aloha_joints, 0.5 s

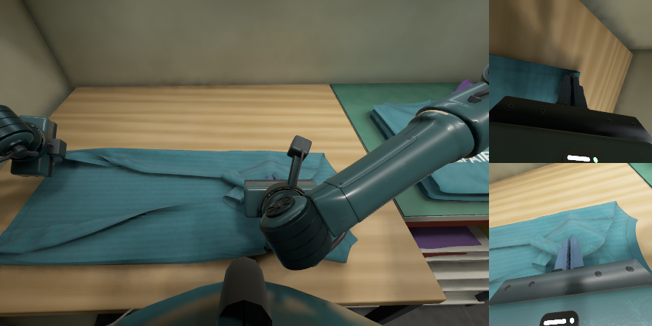R joints 95 20 -114 135 -150 100 120, 407 -56 864, 82 -1 -58, 0 -100 1, 3. L joints 46 73 -52 111 -140 75 136, 506 435 836, 54 33 -78, 82 2 57, 4. Torso joints 293. Base. Head 0 46. Camera 110 0 1222, 70 0 -72, 0 -100 0
[0.802, 1.267, -0.908, 1.944, -2.437, 1.316, 2.382, 0.03, 1.651, 0.343, -1.986, 2.361, -2.626, 1.742, 2.103, 0.03, 0.293, 0.000, 0.000, 0.000, -0.001, 0.801]

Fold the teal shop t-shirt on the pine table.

[0.787, 1.276, -0.912, 1.953, -2.453, 1.297, 2.403, 0.00, 1.655, 0.314, -2.038, 2.363, -2.650, 1.749, 2.156, 0.04, 0.294, 0.000, 0.000, 0.000, 0.000, 0.804]
